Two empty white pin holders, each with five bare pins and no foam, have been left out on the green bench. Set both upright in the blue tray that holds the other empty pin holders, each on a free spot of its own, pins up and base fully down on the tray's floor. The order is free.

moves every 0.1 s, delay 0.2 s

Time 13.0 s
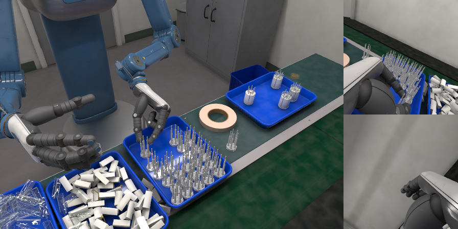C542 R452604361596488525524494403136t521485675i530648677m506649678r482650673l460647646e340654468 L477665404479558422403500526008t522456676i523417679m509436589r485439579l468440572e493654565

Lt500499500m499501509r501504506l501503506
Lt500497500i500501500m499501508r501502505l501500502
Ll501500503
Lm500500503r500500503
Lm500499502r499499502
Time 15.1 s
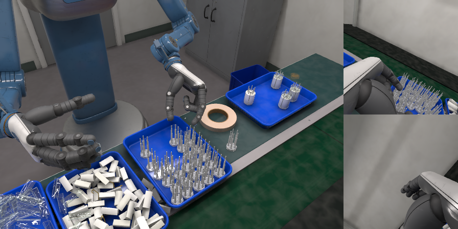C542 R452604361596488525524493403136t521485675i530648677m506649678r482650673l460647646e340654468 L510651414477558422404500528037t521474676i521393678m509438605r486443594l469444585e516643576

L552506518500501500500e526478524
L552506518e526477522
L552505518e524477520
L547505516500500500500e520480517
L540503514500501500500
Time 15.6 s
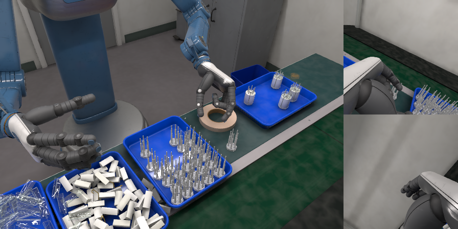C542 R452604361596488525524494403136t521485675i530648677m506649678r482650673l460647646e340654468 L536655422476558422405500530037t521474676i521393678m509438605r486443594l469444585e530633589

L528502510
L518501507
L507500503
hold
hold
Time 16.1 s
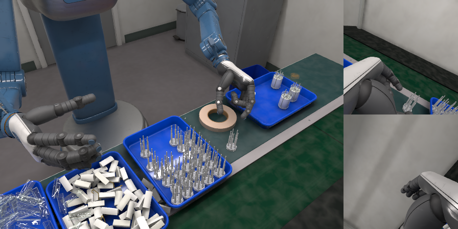C542 R452604361596488525524493403136t521485675i530648677m506649678r482650673l460647646e340654468 L552657428474558422405499531037t521474676i521393678m509438605r486443594l469444585e537624596

hold
hold
hold
L498498500
hold
hold
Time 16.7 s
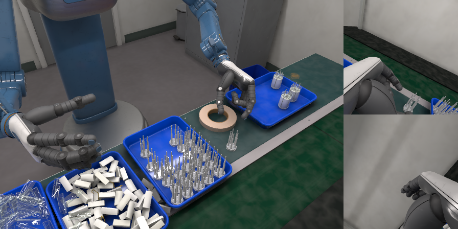C542 R452604361596488525524493403136t521485675i530648677m506649678r482650673l460647646e340654468 L552657427475558422405500531037t521474676i521393678m509438605r486443594l469444585e537624596

hold
L501502494t500497500i500502500
L503506487500501499500t500494500i500505500
L504510478500502499500i500505500
L504512474500502499500t500496500i500505500e500503472
L500512474t500497500i500505500
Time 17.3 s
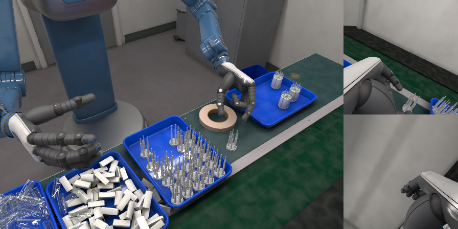C542 R452604361596488525524493403136t521485675i530648677m506649678r482650673l460647646e340654468 L552658425475558422405500531034t521471676i521395678m509438605r486443594l469444585e537625594

L497509479t500497500i500505500
L495507484t500497500
L496505489i500503499l501500499
L497502494t500501500i499501500l501500500
Lt500501500i500501500
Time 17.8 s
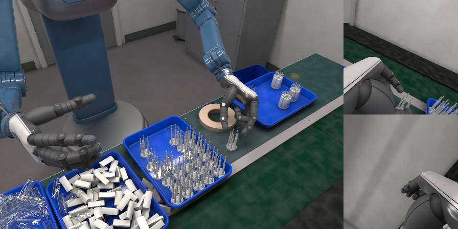C542 R452604361596488525524494403136t521485675i530648677m506649678r482650673l460647646e340654468 L553664413473558423406500533024t521466676i522402678m509438605r486443594l469444585e535628582

Lt500496499i500504499m500500499r500500499l500500499
Lt500499500i500501500m500500501r500500501l500501500
L499499500t500499500i500502500m500501500r501500500l501500500
Lt500501501i499499501m500500501r500500501l500500501
L499499501t500497500i499502500
L500498502500500501500t500497500i500503500m500499500r500500499l500500499
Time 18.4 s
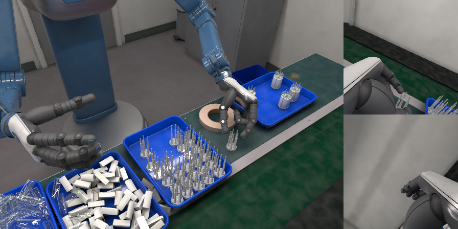C542 R452604361596488525524493403136t521485675i530648677m506649678r482650673l460647646e340654468 L552665412474558423406501533022t521464676i522404678m509438605r486443594l470445585e534629581

Lt500499500i500502500r500499500l501500500
Lt500497500i500505500
Lt500496500i500505500
Li500506500
Lt500496500i501506500
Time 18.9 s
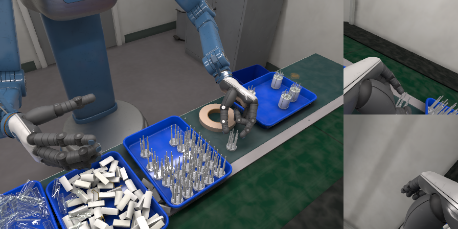C542 R452604361596488525524493403136t521485675i530648677m506649678r482650673l460647646e340654468 L552665412473558423406500533018t521462676i522406678m509438605r486443594l470445585e534629581

Lt500497500i501506500
Lt500497500i501506500
Lt500497500i500506500
Lt500496500i500506500
Lt500496500i501506500
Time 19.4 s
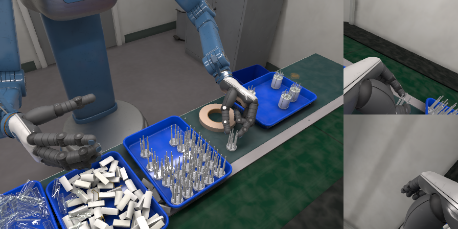C542 R452604361596488525524493403136t521485675i530648677m506649678r482650673l460647646e340654468 L552665412473558423406500533008t522456676i523416679m509438605r486442594l470445585e535629581

Lt500499500i501503499
Lt500495498i501507497m500500498r500500498l500500498
Lt500490497i501510496m500501495r500500496l501500496
L499498500t501488496i502510496r500500496
L499491501t501488497i502510497m500500495r500500496l501499496
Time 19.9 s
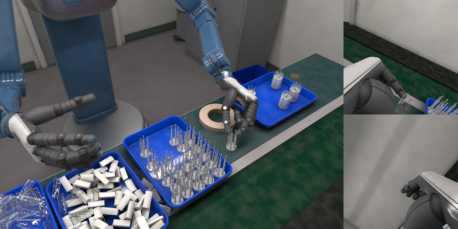C542 R452604361596488525524493403136t521485675i530648677m506649678r482650673l460647646e340654468 L552665412473558423406500533004t522455677i523421678m509438605r486442594l470445585e535629581

L499483501m500500495r500500496l501499496
L499479501i501511497r500500496
L499481500m500500496r500499496l500499497
L499489501m500500496r499499496l500499497
hold
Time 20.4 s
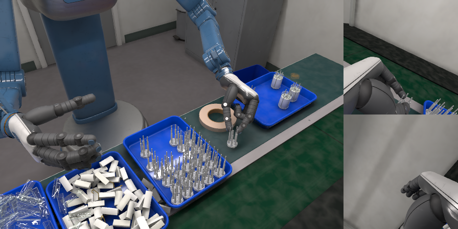C542 R452604361596488525524493403136t521485675i530648677m506649678r482650673l460647646e340654468 L552660412473558423405500533002t521453676i523421678m509438597r486443587l471443578e536628581

Lm500500496r499499496l500499497
hold
Li502511496m500499497l500499498
L499494500t502489497m500498498r500498498e505496497
L499484500
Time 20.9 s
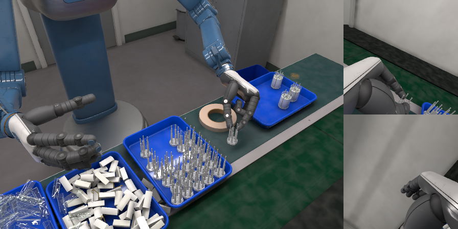C542 R452604361596488525524494403136t521485675i530648677m506649678r482650673l460647646e340654468 L552657412473558423406500533002t521453676i523421678m509438591r486442581l469442574e537627581

L497469501
L491456501
L479452502500498499500e507493493
L466460503500495500500
L452474503500490500500
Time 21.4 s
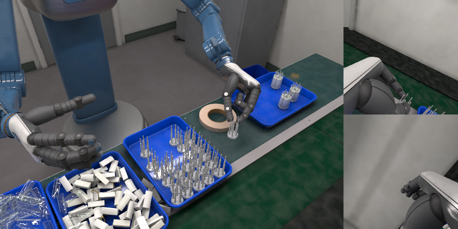C542 R452604361596488525524493403136t521485675i530648677m506649678r482650673l460647646e340654468 L551647412473558423405500532003t522453676i523422678m509436589r486440580l469441573e540624581

L443487503500487500500
L436496503500486500500e456538470
L435499503500486500500e453535468
L435500502500486500500e450532465
L435500503500486500500e446530464
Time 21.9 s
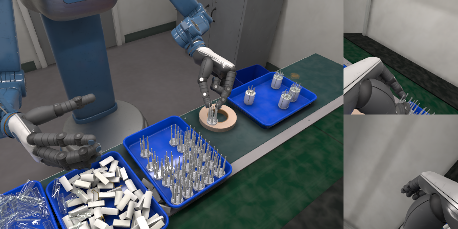C542 R452604361596488525524493403136t521485675i530648677m506649678r482650673l460647646e340654468 L529635414487558420401500516003t522453676i523422678m509436589r486440580l469441573e529634573

L435501503500486500500e444527463
L435501503500486500500e441523463
L439506502500487500500e443519466
L447515503501488500500e448515474
L461528502501490500500e460512488
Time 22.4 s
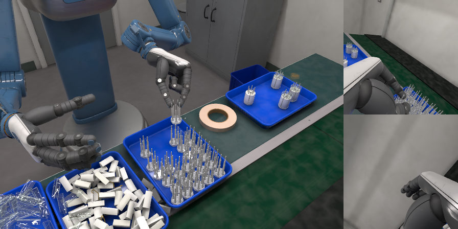C542 R452604361596488525524494403136t521485675i530648677m506649678r482650673l460647646e340654468 L499635415507558418400500492003t522453676i523422678m509436589r486440580l469441573e503649557

L476538501e475508502
L489545502e489506512
L496545502e496505515
L499537502e498503512
L500526502e499502508
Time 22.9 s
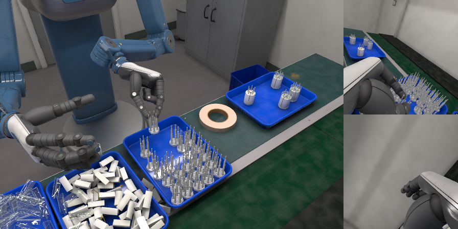C542 R452604361596488525524494403136t521485675i530648677m506649678r482650673l460647646e340654468 L482650416518558421402501478003t522453676i523422678m509436589r486440580l469441573e485654553

L500516502e500501505
L499511502e500501502
L500508501
L500507501
L500505501
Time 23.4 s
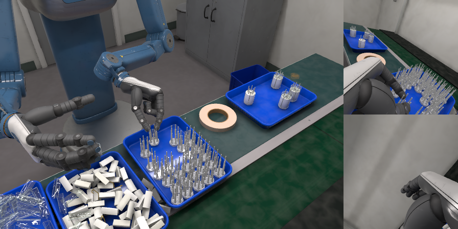C542 R452604361596488525524494403136t521485675i530648677m506649678r482650673l460647646e340654468 L482663416518558420402501479003t522453676i523422678m509436589r486440580l469441573e485655558

hold
L500502501
hold
hold
L500499501500500500500
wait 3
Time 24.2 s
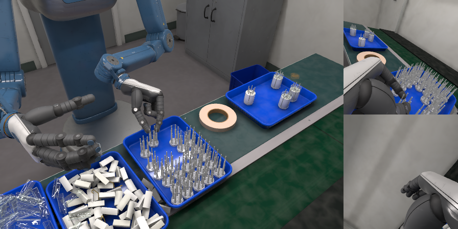C542 R452604361596488525524494403136t521485675i530648677m506649678r482650673l460647646e340654468 L482664416517558420402500479003t523453676i523422678m509436589r486440580l469441573e485655558

L500499501
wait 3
Lt499490498i501510497r500499499
Lt500495499i501505499r500499500
Lt501500500i501500500r500501500
Lt500501500i500500499r500501500
Li500500499
Lt500501500i500499500
Lt500501499i500498500
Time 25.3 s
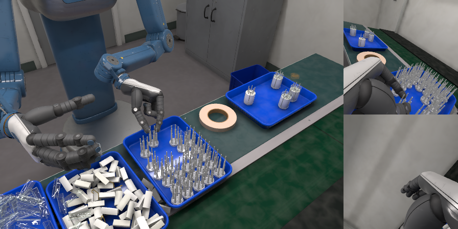C542 R452604361596488525524494403136t521485675i530648677m506649678r482650673l460647646e340654468 L482664416517558420402500479005t523454677i524420679m509436589r486440580l469441573e484656558

Lt500505500i499494500m500501502r500500501l500501501
Lt499510499i498486499m500503505r500501506l500501502
Lt499507500i498488500m500504507r500501505l501502507
Lt499503500i499494500m500501509r500502510l501501506
Lt499498501l501501503
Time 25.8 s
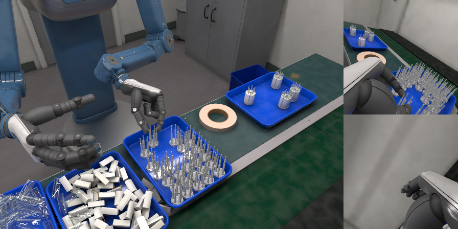C542 R452604361596488525524494403136t521485675i530648677m506649678r482650673l460647646e340654468 L482664416517558420402501479013t523460676i523413678m509437592r486441582l469442574e484656558

Lm500500505r500501506l500500502
Lt499497500m499500503r500500503l500500502
Lt500499500i500499500m499500503
L500495502t500504500i500496500m500499503l500500502
L500488502t500508500i500492500m500499503r500500501l500500502
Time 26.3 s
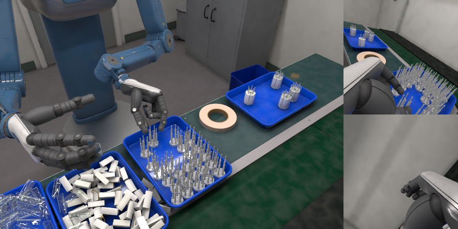C542 R452604361596488525524494403136t521485675i530648677m506649678r482650673l460647646e340654468 L482664416517558420402501479017t522461677i522407678m509440601r486443592l469443580e484656558

L500474503t500510500i499490500
L499459505t500511500i499489500l501501502e503497489
L498450512t500511500i499489500e505497490
L496449520i500493500e505497494
L495454526e503499498
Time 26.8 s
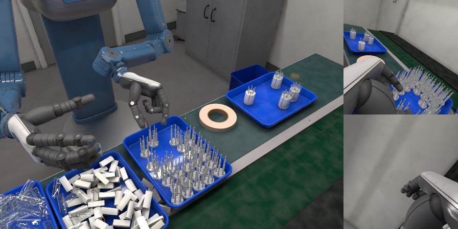C542 R452604361596488525524494403136t521485675i530648677m506649678r482650673l460647646e340654468 L482655417517558420402500479033t521471677i521395678m509438605r486443594l469444583e485655557

L495459526e502499499
L497469522e501500499
L498479515e501499498
L499489508
hold
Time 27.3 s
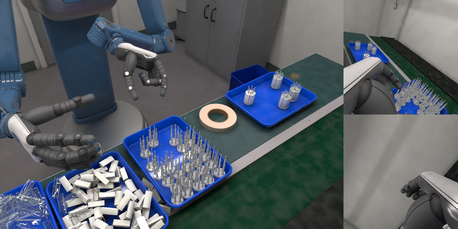C542 R452604361596488525524493403136t521485675i530648677m506649678r482650673l460647646e340654468 L479634428517558420402500479044t521479677i521388678m509438605r486443594l470444584e486654556

hold
hold
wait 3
L501499502
L501499503
hold
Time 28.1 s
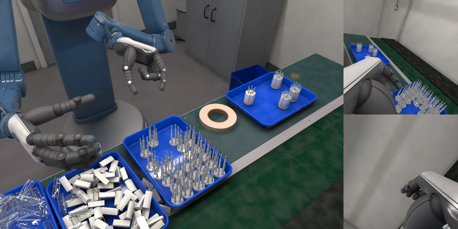C542 R452604361596488525524494403136t521485675i530648677m506649678r482650673l460647646e340654468 L479631429517558420402501479044t521479677i521388678m509438605r486443594l470444584e486654555

hold
hold
hold
L501499501
hold
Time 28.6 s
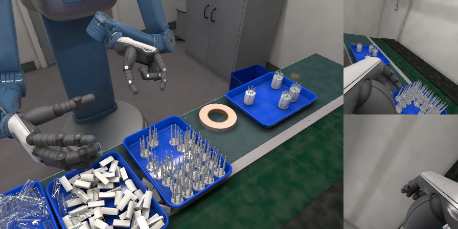C542 R452604361596488525524494403136t521485675i530648677m506649678r482650673l460647646e340654468 L479631430517558420402501479044t521479677i521388678m509438605r486443594l470444584e486654556

hold
hold
hold
hold
hold
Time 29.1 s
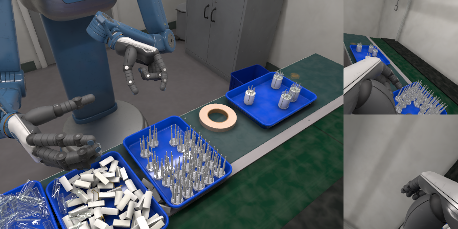C542 R452604361596488525524494403136t521485675i530648677m506649678r482650673l460647646e340654468 L480631430517558420402501479044t521479677i521388678m509438605r486443594l470444584e486654556

done
